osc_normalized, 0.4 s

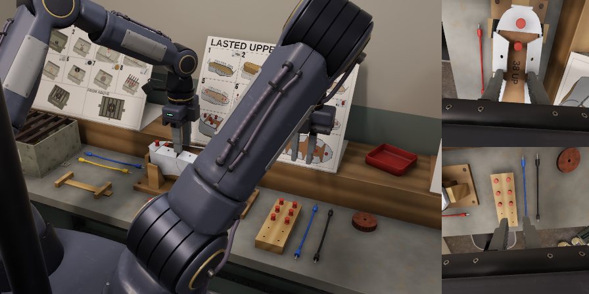R 491 -273 201, 0 0 -100, 1 -100 0, 22. L 529 46 140, 0 0 -100, 100 1 0, 38. Base. Camera -352 -447 689, 80 35 -49, 40 -91 1

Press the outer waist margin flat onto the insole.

[0.000, 0.000, 0.000, 0.000, 0.000, 0.000, 0.61, -0.006, -0.009, -0.018, 0.000, 0.000, 0.000, 0.31, 0.000, 0.000, 0.000]
